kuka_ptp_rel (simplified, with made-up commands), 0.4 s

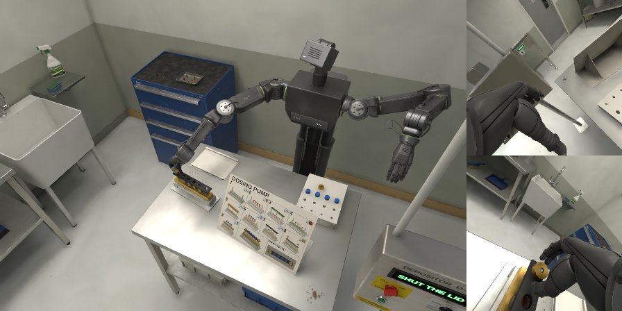R joints 89 35 -117 33 76 -82 105, 609 -515 1034, 0 0 -100, -21 -98 0, 41, tips 12 12 104, 20 66 105, 5 66 105, -8 34 55, -18 33 50. L joints 37 117 -17 118 108 -64 19, 391 413 1303, 0 0 -100, -100 0 0, 81, tips 13 10 103, 18 -89 104, 3 -90 105, -11 -90 102, -24 -88 86. Torso joints 838. Base. Camera 1322 306 2197, -58 -38 -72, -50 87 -5

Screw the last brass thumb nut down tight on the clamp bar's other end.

R: PTP_REL {A1 0.56, A2 0.28, A3 -0.12, A4 0.54, A5 -0.02, A6 -0.35, A7 0.00}
R: GRIP(40.7)
L: PTP_REL {A1 0.09, A2 0.03, A3 -0.08, A4 0.02, A5 0.02, A6 0.01, A7 -0.02}
SET_base({forward 0.3, left -0.3, turn_left -0.04})
